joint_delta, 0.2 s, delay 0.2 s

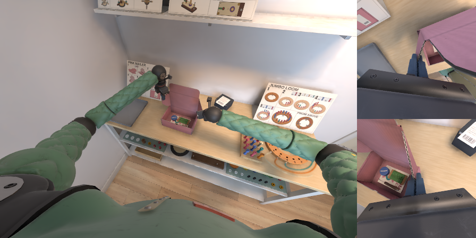R joints 49 42 -76 119 18 -67 60, 730 -67 164, 68 21 -71, 34 -94 4, 2. L joints 46 36 -47 99 54 -102 -4, 808 216 197, 7 -1 -100, -73 -68 -4, 2. Torso joints 847. Head 8 50. Camera 141 10 800, 63 9 -78, 14 -99 0

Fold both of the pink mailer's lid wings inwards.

R452392516476335268702498 L445480548549441498769498 T499
